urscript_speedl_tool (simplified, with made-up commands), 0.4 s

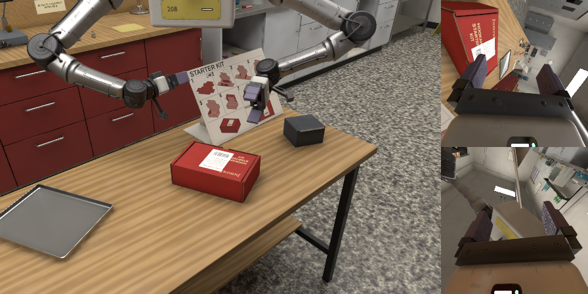R -155 489 1219, 73 0 69, -60 50 63, 94. L 99 515 1045, -36 37 -85, -15 -93 -34, 94. Base. Camera 740, 0 53 85, 100 0 0

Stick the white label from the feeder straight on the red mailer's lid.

right: speedl(in_tool([-0.003, -0.001, -0.004, 0.00, 0.00, 0.00]), a=5)
right: rq_move(0)
left: speedl(in_tool([0.000, 0.000, 0.000, 0.00, 0.00, 0.00]), a=5)
left: rq_move(0)
set_base([0.000, 0.000, 0.000])
